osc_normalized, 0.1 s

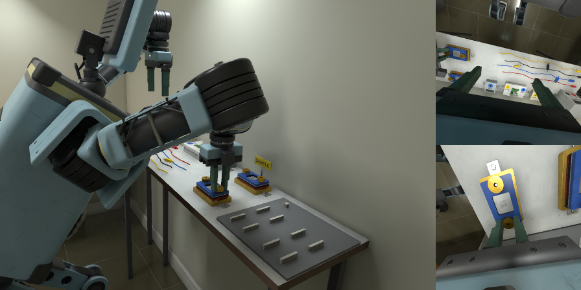R 424 -229 49, 0 0 -100, 100 -5 0, 23. L 360 64 283, 0 0 -100, 0 100 0, 110. Base. Camera -10 -863 402, 53 80 -29, 84 -54 5

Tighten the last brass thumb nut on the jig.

[0.000, 0.000, 0.000, 0.000, 0.000, 0.000, 0.64, 0.000, 0.000, 0.000, 0.000, 0.000, 0.000, -1.00, 0.000, 0.000, 0.000]
